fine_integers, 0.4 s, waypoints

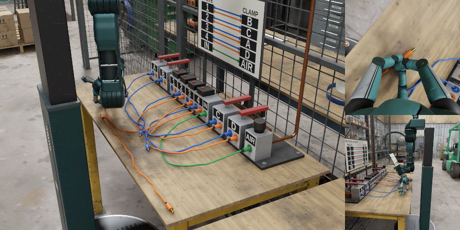R 128 340 837, 13 54 -83, 94 20 27, 4, tips 0 -8 152, -10 -6 133, -10 6 152. Base. Camera -299 -1374 1605, 37 82 -44, 91 -42 -2
12825,33954,83735,-16816,-22471,-7728,423,0,-832,15182,-1014,-585,13328,-972,561,15212,0,0,0

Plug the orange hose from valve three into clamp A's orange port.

12853,33966,83398,-16863,-22506,-7700,369,0,1155,13902,-912,-503,13424,614,-431,14063,-9,0,1
